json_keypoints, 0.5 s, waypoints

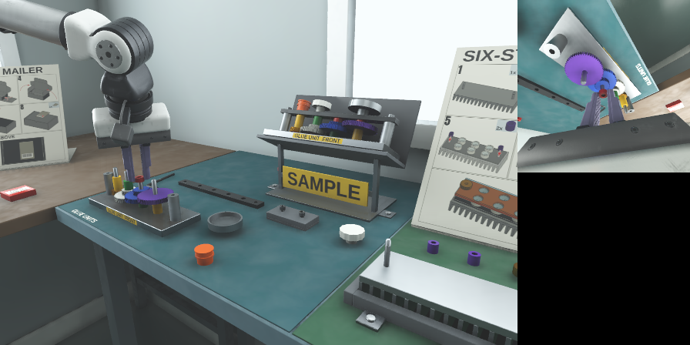R 596 59 79, 23 30 -93, -79 62 0, 14. Base. Camera 166 -443 269, 82 49 -30, 50 -87 -4
{"arm": {"points": [568.1, 23.2, 190.7, 609.5, 48.1, 79.5, 582.5, 69.3, 79.5]}, "base": [0.0, 0.0, 0.000]}

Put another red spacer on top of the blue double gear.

{"arm": {"points": [568.1, 23.0, 180.4, 603.9, 52.3, 69.2, 588.0, 64.8, 69.2]}, "base": [-0.2, -0.4, 0.000]}
